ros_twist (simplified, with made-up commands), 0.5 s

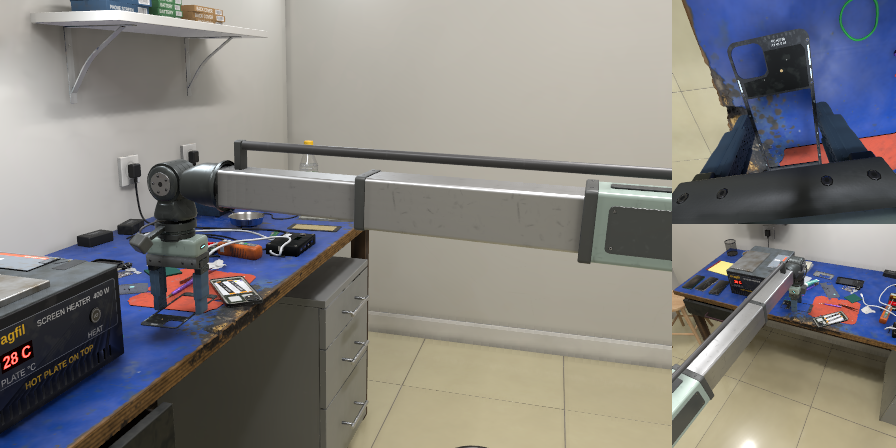R 802 667 41, 0 0 -100, 67 75 0, 69. Camera -282 904 437, 87 -44 -23, -45 -89 0

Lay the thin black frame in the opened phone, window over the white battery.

twist: {linear: {x: 0.122, y: -0.141, z: 0.013}, angular: {x: 0.00, y: 0.00, z: 0.59}}
gripper: {position: 0.067}
